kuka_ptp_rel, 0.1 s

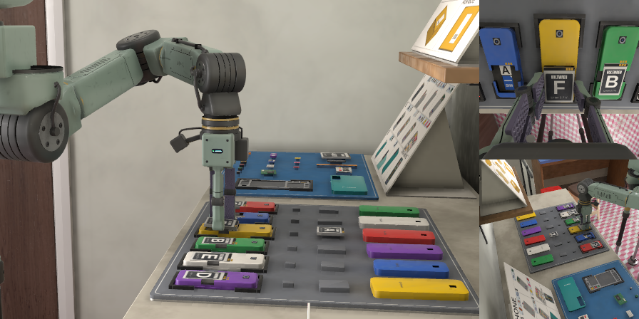R joints -65 107 79 134 -110 -86 -62, 560 -28 40, 0 0 -100, -13 -99 0, 43. Torso joints 588. Base. Camera 551 -1239 369, 3 98 -19, 100 -3 1

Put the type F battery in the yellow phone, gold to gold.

PTP_REL {A1 0.09, A2 -0.03, A3 0.10, A4 -0.02, A5 0.09, A6 0.04, A7 -0.05}
GRIP(40.7)
